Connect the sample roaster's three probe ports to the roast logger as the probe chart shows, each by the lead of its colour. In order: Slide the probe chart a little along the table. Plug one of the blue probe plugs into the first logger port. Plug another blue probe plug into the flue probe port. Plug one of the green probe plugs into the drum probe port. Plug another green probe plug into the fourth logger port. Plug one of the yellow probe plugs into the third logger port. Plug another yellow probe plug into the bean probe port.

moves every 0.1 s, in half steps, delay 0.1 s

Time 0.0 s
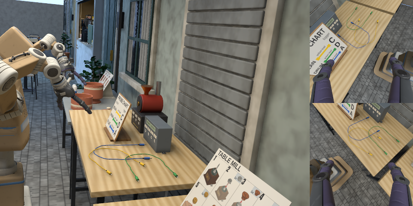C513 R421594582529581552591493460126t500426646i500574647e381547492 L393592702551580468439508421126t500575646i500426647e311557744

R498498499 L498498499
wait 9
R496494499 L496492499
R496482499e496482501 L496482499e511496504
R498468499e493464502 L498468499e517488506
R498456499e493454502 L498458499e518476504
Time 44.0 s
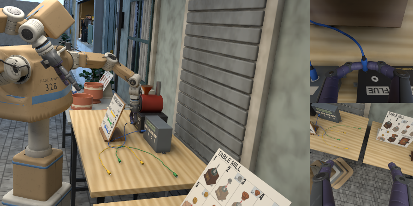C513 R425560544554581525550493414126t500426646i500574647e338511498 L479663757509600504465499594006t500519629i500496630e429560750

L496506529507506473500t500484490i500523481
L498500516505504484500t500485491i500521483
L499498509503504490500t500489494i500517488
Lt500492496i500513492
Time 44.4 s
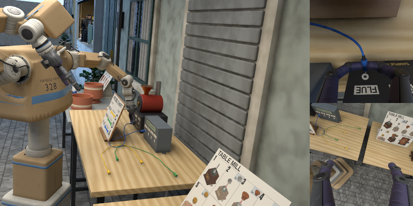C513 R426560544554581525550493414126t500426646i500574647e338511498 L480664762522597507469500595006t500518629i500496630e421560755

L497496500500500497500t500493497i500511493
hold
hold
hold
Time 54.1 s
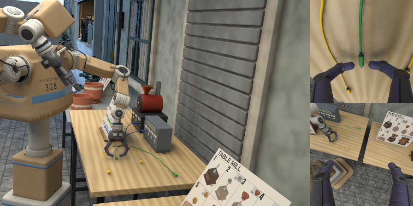C513 R426560544554581525550493414126t500426646i500574647e338510498 L464675645506597475597500523027t500523630i500479630e456574706

L498512499498502499500i500505500
L499504502i500505500
L499500502i500505500
Li500505500
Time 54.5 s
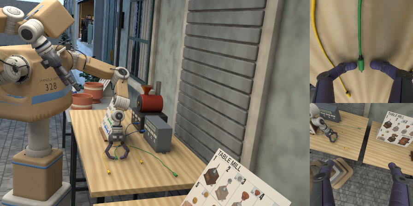C513 R425560544554581525550493414126t500426646i500574647e338510498 L464677644506596474597500522024t500526630i500485630e456575706

Li500505500
Li500505500
Li500505500
Li500505500
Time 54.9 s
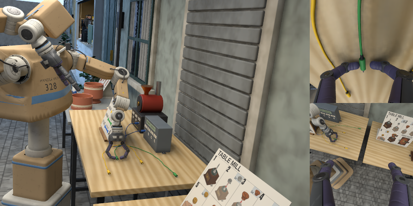C513 R425560544554581525550493414126t500426646i500574647e338510498 L464677644506596474597500522019t500526629i500490630e456575706

Li500505500
Lt500496501i500501500
Lt500489497i500509494
Lt500482493i500517487
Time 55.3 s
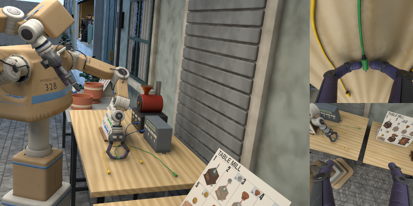C513 R425560544554581525550493414126t500426646i500574647e338510498 L464677644506596474597500522010t500522629i500495630e456575706

Lt500481490i500523482
Lt500487494i500518488
Lt500491496i500514492
Lt500493497i500511494
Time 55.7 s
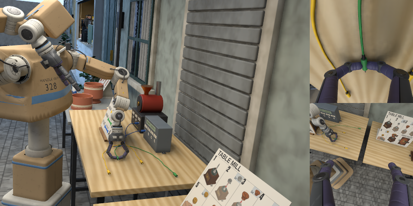C513 R425560544554581525550493414126t500426646i500574647e338510498 L464677644506596474597500522006t500518629i500495629e456575706

hold
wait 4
L500484503
L503466510
L513450527500498503500e505458524
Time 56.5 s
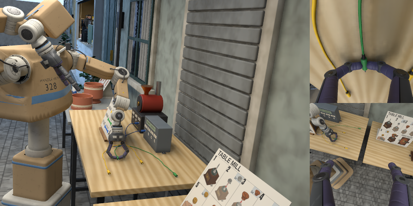C513 R426560544554581525550493414126t500426646i500574647e338510498 L465675645506596474597500522006t500519629i500495630e456573707

L521446550501498508500
L533450574501496513500t500492497i500513492
L543460591501496513500t500490495i500515489
L545466602501494513500t500488494i500517487
